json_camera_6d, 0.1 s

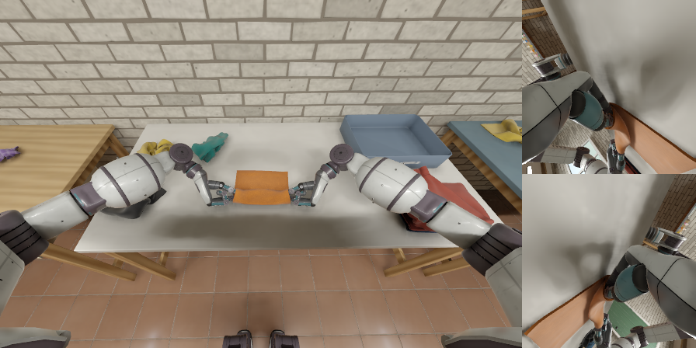R 111 88 757, -93 14 33, 9 98 -17, 0, tips 21 50 154, 25 68 156, 9 56 81. L -109 87 756, 94 14 32, 9 -98 17, 0, tips 17 -46 154, 25 -65 155, 9 -55 81. Base. Head 0 52. Camera 1482, 0 -62 -79
{"right": {"position": [0.111, 0.088, 0.757], "rotation": [0.344, 0.129, 0.930, 0.089, 0.982, -0.169], "gripper": 0.000, "thumb": [0.021, 0.050, 0.154], "index": [0.025, 0.068, 0.156], "middle": [0.009, 0.056, 0.081]}, "left": {"position": [-0.109, 0.087, 0.756], "rotation": [-0.338, 0.129, 0.932, 0.093, -0.981, 0.169], "gripper": 0.000, "thumb": [0.017, -0.046, 0.154], "index": [0.025, -0.065, 0.155], "middle": [0.009, -0.055, 0.081]}, "base": [0.000, 0.000, 0.000], "head": [-0.001, 0.907]}

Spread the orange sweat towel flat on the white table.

{"right": {"position": [0.111, 0.099, 0.748], "rotation": [0.341, 0.130, 0.931, 0.089, 0.982, -0.169], "gripper": 0.000, "thumb": [0.022, 0.061, 0.151], "index": [0.027, 0.058, 0.153], "middle": [0.009, 0.056, 0.080]}, "left": {"position": [-0.109, 0.099, 0.746], "rotation": [-0.336, 0.130, 0.933, 0.092, -0.981, 0.170], "gripper": 0.000, "thumb": [0.022, -0.056, 0.151], "index": [0.026, -0.057, 0.153], "middle": [0.009, -0.055, 0.081]}, "base": [0.000, 0.000, 0.000], "head": [0.000, 0.907]}
